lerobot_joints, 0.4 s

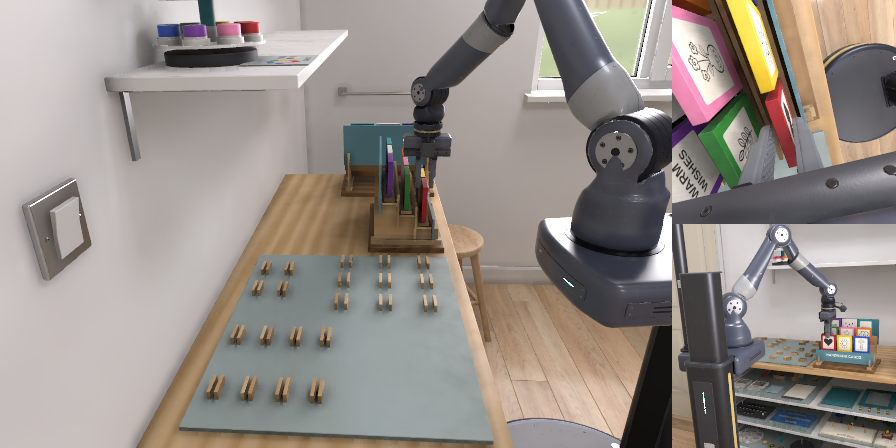R joints 54 43 89 1 48 -138, 330 -370 163, 1 1 -100, -99 13 -1, 20. Torso joints 591. Base. Camera 595 812 581, -3 -91 -40, -100 5 -2
{"j1.pos": 54.3, "j2.pos": 43.0, "j3.pos": 88.7, "j4.pos": 1.3, "j5.pos": 48.4, "j6.pos": -137.5, "grip.pos": 19, "t1.pos": 590.6, "forward.pos": 0.0, "left.pos": 0.0, "turn_left.pos": 0.0}

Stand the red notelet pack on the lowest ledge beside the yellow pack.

{"j1.pos": 54.5, "j2.pos": 36.5, "j3.pos": 90.1, "j4.pos": 1.2, "j5.pos": 53.5, "j6.pos": -137.5, "grip.pos": 19, "t1.pos": 590.7, "forward.pos": -0.1, "left.pos": 0.0, "turn_left.pos": 0.0}
